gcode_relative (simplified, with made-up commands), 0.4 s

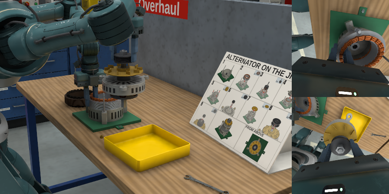R 360 -225 296, -1 0 -100, 65 -76 0, 57. L 334 24 75, 0 0 -100, 100 0 0, 19. Base. Camera -105 -1289 547, 43 85 -31, 89 -45 1

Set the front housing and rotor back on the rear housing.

T1 G91 G1 X0.0 Y0.0 Z0.0 A0.0 B0.0 C0.0 S47.4
T2 G91 G1 X0.0 Y0.8 Z-3.8 A-0.6 B1.0 C-0.2 S36.3
